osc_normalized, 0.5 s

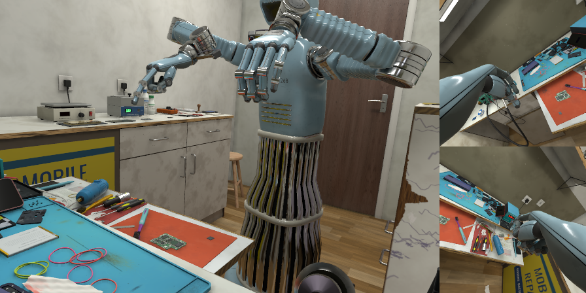R 599 -15 282, 0 0 -100, 100 0 0, 0, tips 34 119 85, 32 166 127, 6 62 69, -10 58 63, -22 58 57. L 572 347 317, 0 0 -100, -91 -42 0, 19, tips 16 -68 127, 25 -103 127, 6 -103 127, -11 -104 122, -28 -106 106. Camera 1018 796 326, -62 -76 -19, -78 62 6

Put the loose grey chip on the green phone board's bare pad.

[0.002, -0.004, 0.000, 0.000, 0.000, -0.001, 1.00, 0.000, 0.000, 0.000, 0.000, 0.000, 0.000, 0.000, 0.000, 0.000, 0.000, 0.000, 0.000, 0.000, 0.000, 0.000, 0.080, -0.063, -0.123, -0.012, 0.006, 0.548, 0.83, 0.002, -0.033, -0.011, 0.000, 0.000, 0.000, 0.000, 0.000, 0.000, 0.000, 0.000, 0.000, 0.000, 0.000, 0.000]
